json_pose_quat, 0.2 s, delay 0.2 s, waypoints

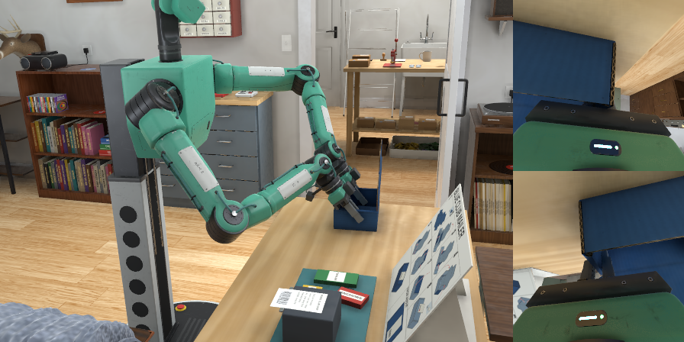R 668 -93 875, 64 -3 -77, 5 100 1, 12. L 680 105 853, 61 -3 -79, 5 100 0, 9. Base. Camera 686 -1646 1563, -20 92 -32, 98 20 -4
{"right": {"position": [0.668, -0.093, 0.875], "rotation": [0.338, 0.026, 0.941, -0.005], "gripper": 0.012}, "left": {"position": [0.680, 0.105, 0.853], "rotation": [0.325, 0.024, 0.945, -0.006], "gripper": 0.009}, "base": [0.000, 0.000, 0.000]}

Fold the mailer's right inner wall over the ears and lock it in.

{"right": {"position": [0.669, -0.092, 0.871], "rotation": [0.334, 0.025, 0.942, -0.009], "gripper": 0.007}, "left": {"position": [0.681, 0.105, 0.847], "rotation": [0.332, 0.022, 0.943, -0.008], "gripper": 0.007}, "base": [0.000, 0.000, -0.001]}
